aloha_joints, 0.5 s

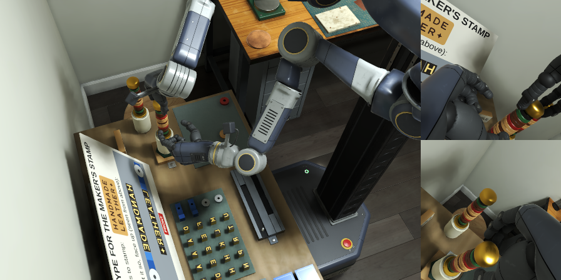R joints 15 96 -104 72 76 -106 136, 548 -166 1078, 0 0 -100, 13 -99 0, 44, tips 15 17 124, 24 76 125, 6 76 126, -10 41 63, -21 39 57. L joints -61 81 130 89 9 -74 -48, 535 -93 1047, 15 -95 -26, -99 -16 0, 34, tips 15 -13 125, 15 -81 126, 6 -44 75, -10 -40 66, -21 -39 60. Torso joints 691. Base. Camera 669 549 2022, -19 -50 -85, -94 35 0
[-1.072, 1.415, 2.276, 1.560, 0.162, -1.283, -0.831, 0.36, 0.015, -0.013, 0.125, 0.015, -0.081, 0.126, 0.006, -0.044, 0.075, -0.010, -0.040, 0.066, -0.021, -0.039, 0.060, 0.262, 1.681, -1.817, 1.252, 1.319, -1.853, 2.382, 0.46, 0.015, 0.017, 0.124, 0.024, 0.076, 0.125, 0.006, 0.076, 0.126, -0.010, 0.041, 0.063, -0.021, 0.039, 0.057, 0.691, 0.000, 0.000, 0.000]

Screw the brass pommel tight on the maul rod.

[-1.072, 1.414, 2.275, 1.561, 0.162, -1.284, -0.830, 0.36, 0.015, -0.013, 0.125, 0.015, -0.081, 0.126, 0.006, -0.043, 0.074, -0.010, -0.040, 0.066, -0.021, -0.040, 0.060, 0.575, 1.777, -1.848, 1.692, 1.083, -1.315, 1.730, 0.46, 0.014, 0.017, 0.124, 0.024, 0.076, 0.125, 0.006, 0.077, 0.126, -0.010, 0.041, 0.065, -0.021, 0.039, 0.059, 0.691, 0.000, 0.000, 0.000]
